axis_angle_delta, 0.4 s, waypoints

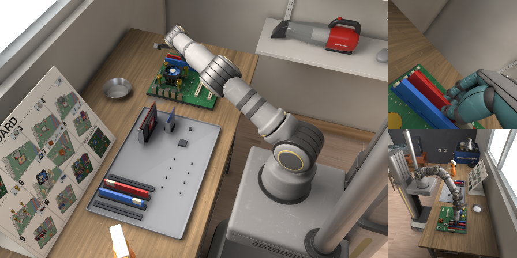R 506 -428 49, 0 -9 -100, 0 -100 9, 3, tips 12 33 104, 21 48 106, 5 49 105. Base. Camera 153 622 926, 18 -63 -76, -95 -31 3

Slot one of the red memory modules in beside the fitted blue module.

position: 0.0 0.1 -0.3; rotation: 0.83 0.56 -0.04 0.2; gripper: 1.1; thumb: 0.0 -0.5 -0.1; index: 0.0 0.5 -0.1; middle: 0.0 0.5 -0.1
base: 0.0 0.0 0.0
